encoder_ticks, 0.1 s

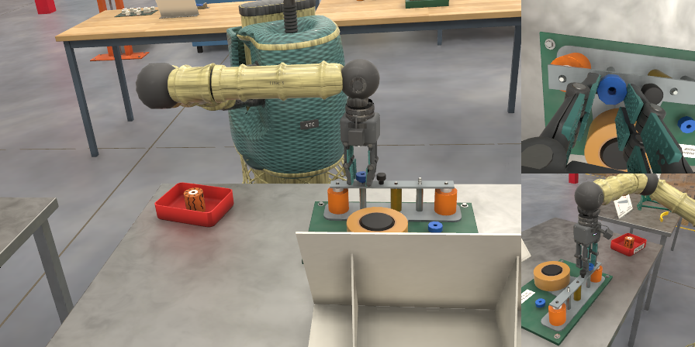R joints 113 29 81 96 -70 -91 -82, 736 -23 109, 0 -1 -100, 54 84 -1, 31. Torso joints 461. Camera 1928 -448 754, -89 14 -44, 20 97 -10
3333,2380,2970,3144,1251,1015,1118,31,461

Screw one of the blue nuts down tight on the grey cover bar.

3351,2384,2945,3151,1267,1032,1329,22,460
